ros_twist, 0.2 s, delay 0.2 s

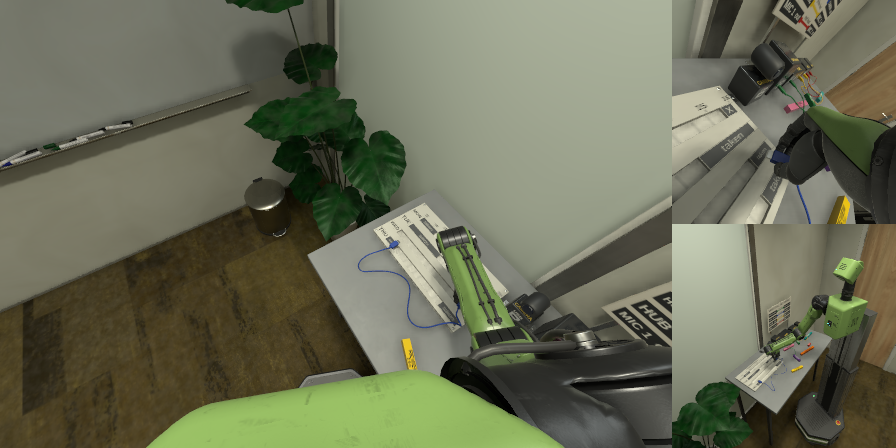R 304 -397 56, -12 9 -99, -83 -56 5, 12, tips 14 33 124, 23 59 125, 6 60 125, -10 43 56. Base. Head -9 57. Camera 119 -11 845, 53 -8 -84, -15 -99 0

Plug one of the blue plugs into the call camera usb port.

twist: {linear: {x: 0.000, y: 0.000, z: 0.000}, angular: {x: 0.00, y: 0.00, z: 0.00}}
gripper: {position: 0.000}
thumb: {thumb_x: 0.000, thumb_y: 0.000, thumb_z: 0.000}
index: {index_x: 0.000, index_y: 0.000, index_z: 0.000}
middle: {middle_x: 0.000, middle_y: 0.000, middle_z: 0.000}
ring: {ring_x: 0.000, ring_y: 0.000, ring_z: 0.000}
cmd_vel: {linear: {x: 0.000, y: 0.000}, angular: {z: -0.39}}
head: {pan: 0.00, tilt: 0.00}
